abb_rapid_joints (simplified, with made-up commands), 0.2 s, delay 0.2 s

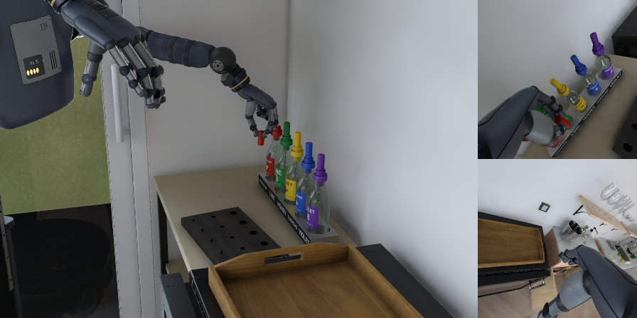R joints -7 133 23 126 101 -51 57, 456 -255 565, 0 0 -100, 100 0 0, 96, tips 15 -12 123, 21 106 124, 4 106 125, -13 107 122, -28 104 102. L joints -44 61 34 104 54 -46 21, 386 570 232, 0 0 -100, -95 -31 0, 7, tips 15 -35 124, 24 -57 125, 5 -57 125, -10 -42 56, -22 -42 51. Torso joints 898. Base. Camera 939 -1048 819, -33 87 -36, 93 36 0
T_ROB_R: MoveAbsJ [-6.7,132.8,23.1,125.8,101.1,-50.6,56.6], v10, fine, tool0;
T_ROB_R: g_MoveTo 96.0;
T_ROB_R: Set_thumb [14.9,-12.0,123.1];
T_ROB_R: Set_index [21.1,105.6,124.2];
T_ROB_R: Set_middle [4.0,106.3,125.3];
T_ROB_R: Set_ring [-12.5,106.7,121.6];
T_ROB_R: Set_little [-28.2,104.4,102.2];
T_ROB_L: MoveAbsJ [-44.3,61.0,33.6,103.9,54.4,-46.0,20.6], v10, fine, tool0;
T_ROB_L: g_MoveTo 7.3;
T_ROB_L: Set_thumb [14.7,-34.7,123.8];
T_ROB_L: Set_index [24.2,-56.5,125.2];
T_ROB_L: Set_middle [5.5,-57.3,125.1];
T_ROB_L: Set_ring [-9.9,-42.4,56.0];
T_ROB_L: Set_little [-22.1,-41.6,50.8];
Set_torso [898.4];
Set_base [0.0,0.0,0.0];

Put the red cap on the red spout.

T_ROB_R: MoveAbsJ [-6.8,132.8,23.0,125.9,100.9,-50.5,56.7], v10, fine, tool0;
T_ROB_L: MoveAbsJ [-44.4,64.8,41.6,91.3,64.0,-48.7,13.4], v300, fine, tool0;
T_ROB_L: g_MoveTo 0.0;
T_ROB_L: Set_thumb [17.0,-53.1,117.4];
T_ROB_L: Set_index [21.7,-47.0,121.1];
T_ROB_L: Set_middle [5.3,-48.0,120.8];
T_ROB_L: Set_ring [-10.0,-42.5,55.9];
T_ROB_L: Set_little [-21.5,-41.8,51.4];
